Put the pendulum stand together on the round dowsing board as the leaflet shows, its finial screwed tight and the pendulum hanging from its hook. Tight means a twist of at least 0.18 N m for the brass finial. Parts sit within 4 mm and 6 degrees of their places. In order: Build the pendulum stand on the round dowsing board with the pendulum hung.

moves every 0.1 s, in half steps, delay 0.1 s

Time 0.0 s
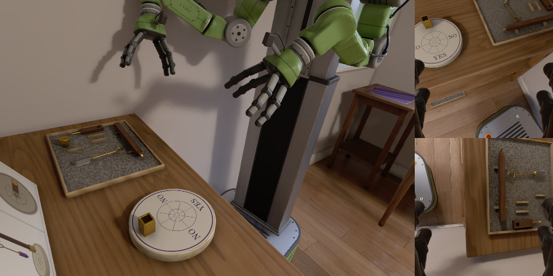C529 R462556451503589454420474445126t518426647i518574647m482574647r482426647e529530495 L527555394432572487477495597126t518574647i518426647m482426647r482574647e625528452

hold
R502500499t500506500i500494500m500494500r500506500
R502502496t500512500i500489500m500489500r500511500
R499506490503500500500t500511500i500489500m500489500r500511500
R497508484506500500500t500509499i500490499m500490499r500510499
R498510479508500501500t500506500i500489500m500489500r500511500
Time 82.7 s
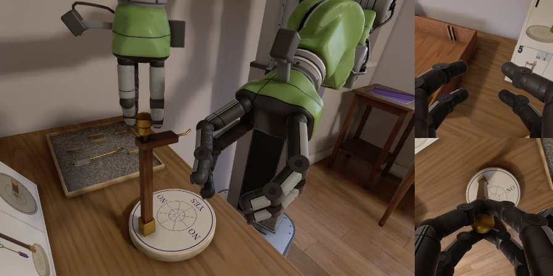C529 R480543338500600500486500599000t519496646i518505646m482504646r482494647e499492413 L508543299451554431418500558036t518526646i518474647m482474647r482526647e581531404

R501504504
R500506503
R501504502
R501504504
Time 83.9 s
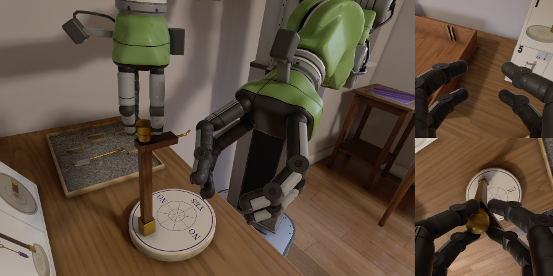C529 R480546338500600500486500599011t519487646i518514647m482514647r482487646e499493413 L508543299451554431418500558036t518526646i518474647m482474647r482526647e581531404

Rt499496501 L500498503
hold
Rt500501500r500500501
Rr500502500
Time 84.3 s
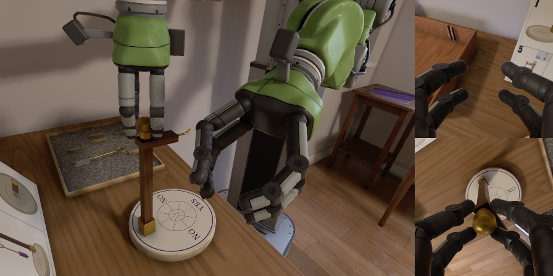C529 R480546338500600500486500599016t518483647i518515647m482515647r482483647e499493413 L508543299451554431418500558036t518526646i518474647m482474647r482526647e581531404

Rt501502500
hold
hold
hold
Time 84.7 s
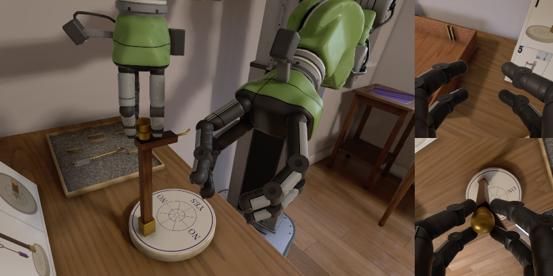C529 R480546338500600500486500599014t519485647i518515647m482515647r482484647e499493413 L508543300451554431418500558036t518526646i518474647m482474647r482526647e581531404

hold
hold
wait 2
Rt500505500i500495500m500496500r500505500
R500496503t500506500i500494500m500495500r500506500
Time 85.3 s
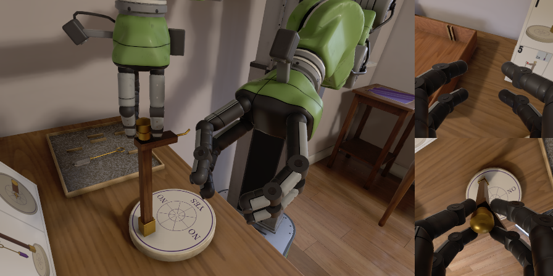C529 R480546338500600500486500599014t519485647i518515647m482515647r482485647e499493413 L508543299451554431418500558036t518526646i518474647m482474647r482526647e581531404

R498496501t500506500i500494500m500495500r500506500
R498496501t500506500i500494500m500494500r500506500
Rt500506500i500494500m500494500r500506500
R500496503t500502499i500498499m500498499r500503499
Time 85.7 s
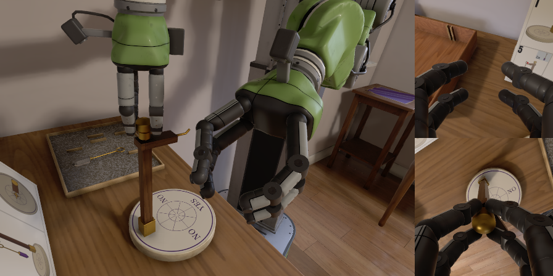C529 R480546337500600500486500599000t519493647i518508647m482509647r482491648e499493412 L508543299451554431418500558036t518526646i518474647m482474647r482526647e581531404

Rt499513494i500482491m500483492r500518491
R501498504500504500500t499522487i500469481m500470482r500531481
R501496504500522500500t499528482i500460472m500462473r500539472
R500496503500546500500
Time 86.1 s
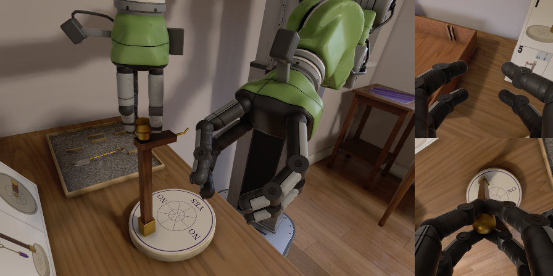C529 R480546337500600500489500599000t519496646i518506647m482505646r482495646e499492412 L508543299451554431418500558036t518526646i518474647m482474647r482526647e581531404

R500496503498574501500r500537473
R501498504501594502500i500462473
R501498504500604500500
R501498504500606500500
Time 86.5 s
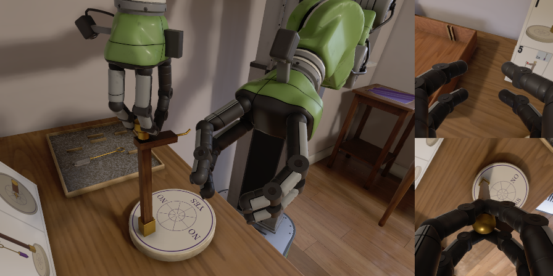C529 R480545337500600500545500589000t519496646i518506646m482505646r482495646e499490412 L508543299451554431418500558036t518526646i518474647m482474647r482526647e581531404

R501498504500606500500e499488498
R501496504500606500500
R500498503500608500500
R500498503500608500500
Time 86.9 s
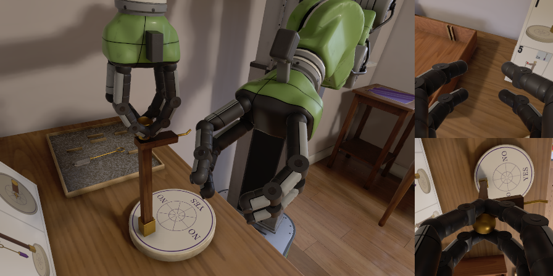C529 R480546337500600500595500531000t519496646i518506646m482505646r482495646e499487412 L508543299451554431418500558036t518526646i518474647m482474647r482526647e581531404

R500498506500608500500
R501498504500606500500
R501496504500606500500e499484498
R501496504500608500500
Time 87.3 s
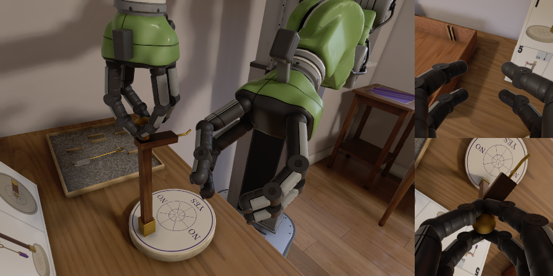C529 R480546337500600501589500455000t519496646i518506646m482505646r482495646e499484412 L508543299451554431418500558036t518526646i518474647m482474647r482526647e581531404

R500498503500608500500e497498497 Le497496497
R500498503500606500500
R500498506500606500500e499500498
R500496506500608500500
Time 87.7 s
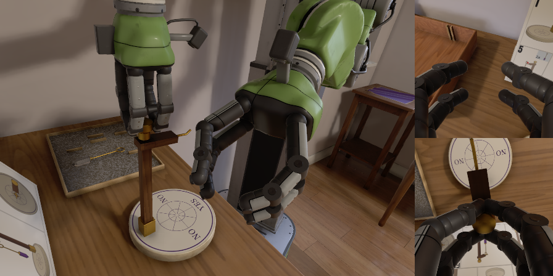C529 R480546337500600501531501405000t519496646i518506646m482505646r482495646e499483412 L508543299451554431418500558036t518526646i518474647m482474647r482526647e581530404

R501496504500608500500e499504498 Le497498497
R500496503500608500500
R501498504500606500500e499502498 Le497496497
R501498504498606501500
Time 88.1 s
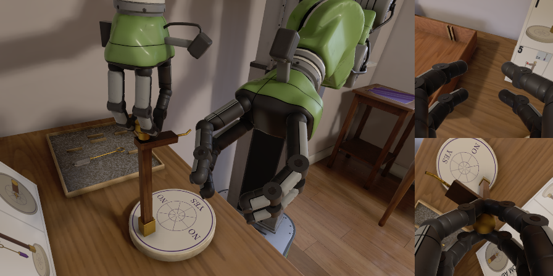C529 R480546337501600501454501411000t519496646i518506646m482505646r482495646e499483412 L508543299451554431418500558036t518526646i518474647m482474647r482526647e581530404

R501498504498608501500e500500500 Le497496497
R501498504500608500500e500502500
R501498504500608500500
R500498503500606500500e499502498 Le497498497
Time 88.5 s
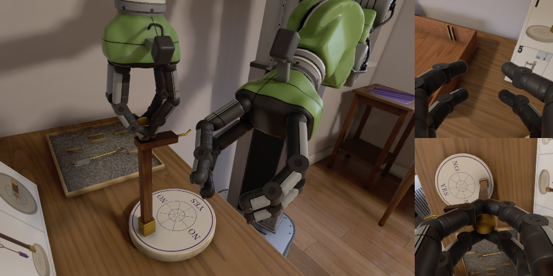C529 R480546337500600500405500470000t519496646i518506646m482505646r482495646e499483413 L508543300451554431418500558036t518526646i518474647m482474647r482526647e581530404

R500498503500606500500
R500498506500602500500
R500498506500586500500
R501498504498562501500i500463473m500464475r500536474
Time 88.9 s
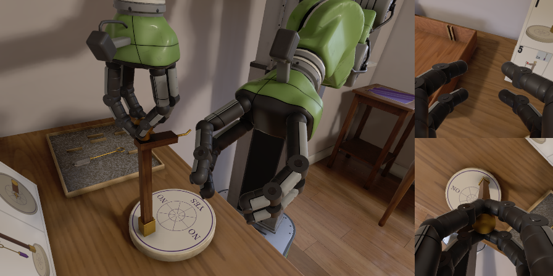C529 R480546337500600500410500543000t519496646i518506646m482505646r482495646e499481413 L508543299451554431418500558036t518526646i518474647m482474647r482526647e581530404

R501498504498536501500t500517489i500473482m500474483r500526483
R501496504500516500500t500500497i500494495m500495495r500505495
Rt499487500i500511500m500511500r500488500
Rt499487501i500513501m500513501r500487501
